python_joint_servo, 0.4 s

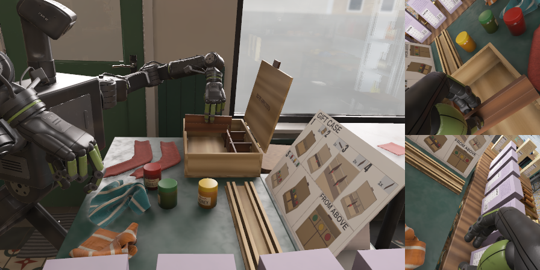R joints 131 82 -87 135 102 -88 42, 321 -263 1051, -1 1 -100, 97 26 0, 28, tips 15 25 124, 24 69 125, 6 69 125, -10 40 66, -22 39 59. L joints 86 88 -70 95 121 -89 -59, 372 425 957, 0 5 -100, -34 94 5, 0, tips 17 -40 124, 26 -55 125, 7 -55 125, -10 -43 56, -22 -42 51. Torso joints 311. Base. Camera 666 -646 1347, -27 88 -38, 95 30 4
right.servo_j([2.282, 1.426, -1.514, 2.360, 1.776, -1.531, 0.735])
right.gripper.move(0.028)
right.move_thumb(0.015, 0.025, 0.124)
right.move_index(0.024, 0.069, 0.125)
right.move_middle(0.006, 0.069, 0.125)
right.move_ring(-0.010, 0.040, 0.066)
right.move_little(-0.022, 0.039, 0.059)
left.servo_j([1.504, 1.536, -1.217, 1.665, 2.115, -1.548, -1.030])
left.gripper.move(0.000)
left.move_thumb(0.017, -0.040, 0.124)
left.move_index(0.026, -0.055, 0.125)
left.move_middle(0.007, -0.055, 0.125)
left.move_ring(-0.010, -0.043, 0.056)
left.move_little(-0.022, -0.042, 0.051)
torso.move(0.311)
base.move(0.000, 0.000, 0.000)

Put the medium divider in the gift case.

right.move_index(0.024, 0.068, 0.125)
right.move_little(-0.021, 0.039, 0.059)
left.servo_j([1.484, 1.520, -1.224, 1.594, 2.192, -1.556, -1.168])
left.move_thumb(0.018, -0.075, 0.105)
left.move_index(0.020, -0.037, 0.117)
left.move_middle(0.005, -0.037, 0.115)
left.move_little(-0.021, -0.041, 0.052)
